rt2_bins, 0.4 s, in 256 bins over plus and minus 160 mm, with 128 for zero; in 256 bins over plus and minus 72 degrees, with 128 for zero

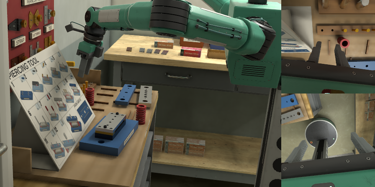R 410 -202 341, 0 1 -100, 0 -100 -1, 110. L 659 268 164, 24 -4 -97, -15 -99 0, 34. Base. Camera 254 1670 566, 13 -94 -31, -99 -16 6

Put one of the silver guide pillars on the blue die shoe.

0 128 128 128 128 128 128 0 192 100 146 127 119 140 176 128 128 128
